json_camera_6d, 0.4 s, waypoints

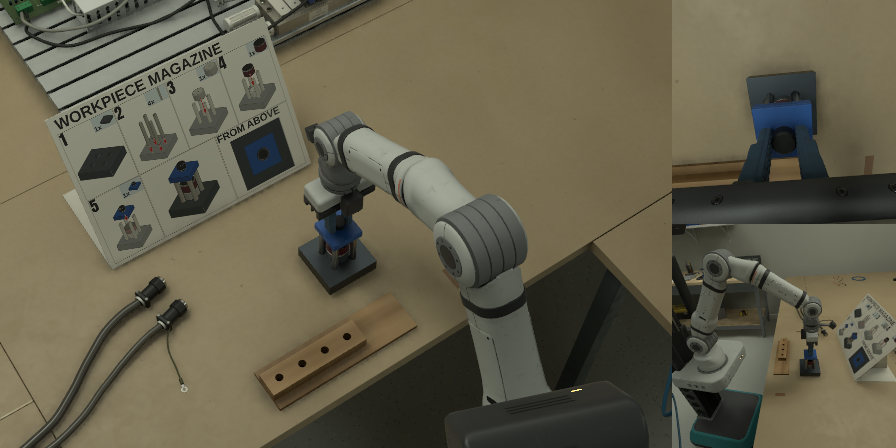R 4 -5 1887, -2 55 83, 83 -46 33, 23. Camera 1702, 2 -55 -84
{"arm": {"position": [0.004, -0.005, 1.887], "rotation": [-0.562, -0.696, 0.447, 0.827, -0.458, 0.325], "gripper": 0.023}}

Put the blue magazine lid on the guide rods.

{"arm": {"position": [0.004, -0.005, 1.887], "rotation": [-0.564, -0.695, 0.446, 0.825, -0.461, 0.327], "gripper": 0.036}}
